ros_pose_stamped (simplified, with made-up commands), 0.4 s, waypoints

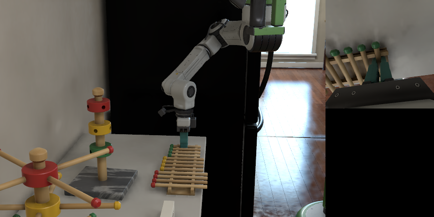R 545 -201 24, 0 0 -100, -33 -94 0, 11. Base. Camera 1017 1441 671, -22 -93 -28, -97 23 -1
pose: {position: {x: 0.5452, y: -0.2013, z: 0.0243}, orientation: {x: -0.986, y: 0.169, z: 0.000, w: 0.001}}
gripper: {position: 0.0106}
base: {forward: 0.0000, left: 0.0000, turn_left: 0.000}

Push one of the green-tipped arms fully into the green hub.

pose: {position: {x: 0.5517, y: -0.1944, z: 0.0841}, orientation: {x: -0.988, y: 0.156, z: 0.000, w: -0.007}}
gripper: {position: 0.0000}
base: {forward: -0.0002, left: 0.0000, turn_left: 0.000}
